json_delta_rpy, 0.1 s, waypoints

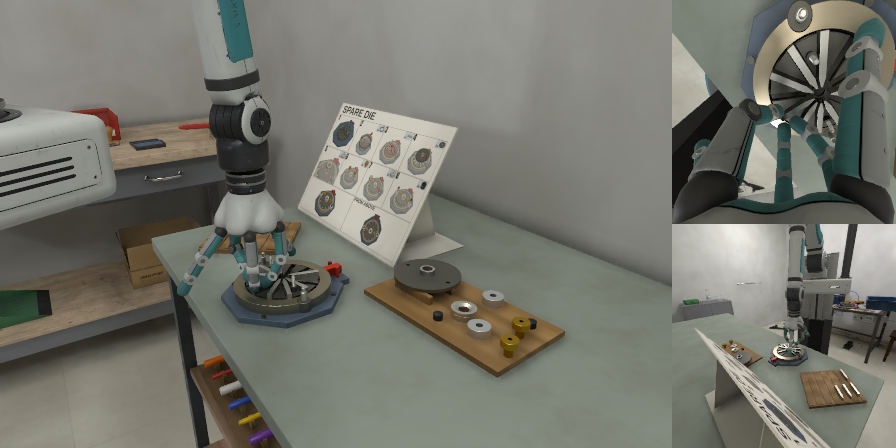R 412 -34 52, -2 -1 -100, -20 -98 2, 13, tips 0 -14 146, 102 -33 138, 9 12 146, -9 12 147, -106 -35 135. Base. Camera -108 -552 433, 76 53 -37, 56 -83 -3

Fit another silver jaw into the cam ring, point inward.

{"arm": {"position": {"x": 55.9, "y": 74.7, "z": 17.5}, "rotation": {"roll": 0.3, "pitch": 1.0, "yaw": 8.3}, "grip": 0.09, "thumb": {"thumb_x": 0.0, "thumb_y": -0.3, "thumb_z": 0.1}, "index": {"index_x": 6.6, "index_y": -2.0, "index_z": -5.1}, "middle": {"middle_x": 0.2, "middle_y": 0.1, "middle_z": 0.1}, "ring": {"ring_x": 0.2, "ring_y": -0.3, "ring_z": 0.0}, "little": {"little_x": -5.1, "little_y": -1.5, "little_z": -4.6}}, "base": {"forward": 0.1, "left": 0.4, "turn_left": 0.0}}
